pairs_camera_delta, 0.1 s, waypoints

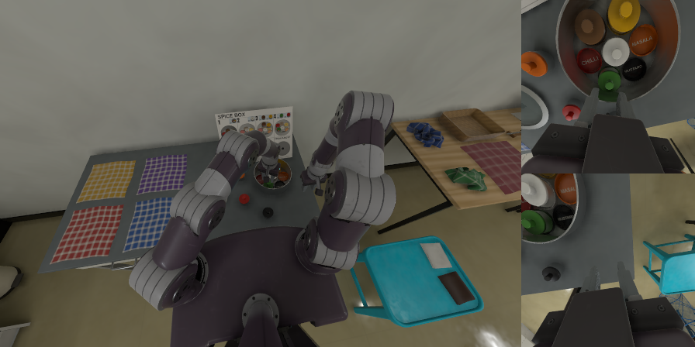R 221 65 808, 0 52 85, 99 -14 9, 34. L 39 23 880, 0 53 85, 93 31 -19, 34. Base. Head -10 58. Camera 1674, 0 -53 -85

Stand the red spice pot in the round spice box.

R: position x=-1 y=-1 z=+0 rotation rx=+0.4 ry=-0.1 rz=-0.2 | L: position x=-9 y=+5 z=-3 rotation rx=+0.1 ry=-0.3 rz=-0.6 | base forward=+0 left=+0 turn_left=+0.0
